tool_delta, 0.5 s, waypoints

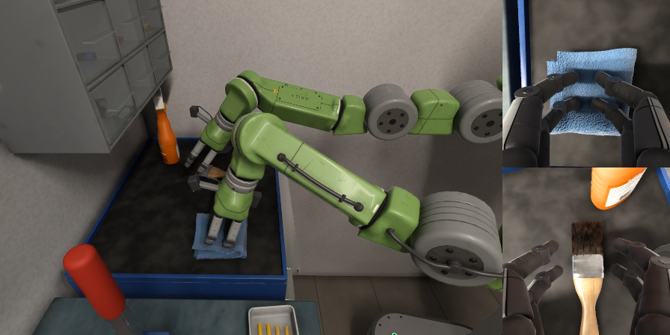R -149 448 625, -54 83 15, 27 -1 96, 64, tips 18 -40 147, 18 39 146, -18 40 147, -18 -40 146. L -76 470 383, -34 94 0, 2 0 100, 19, tips 18 17 147, 18 -17 147, -18 -15 146, -18 15 146. Camera 502, -1 61 79, 100 1 0

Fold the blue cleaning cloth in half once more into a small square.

R500500500500500500501t500500500i500500500m500500500r500500500 L478517492500500500504t500502500i500497500m500491501r500510501
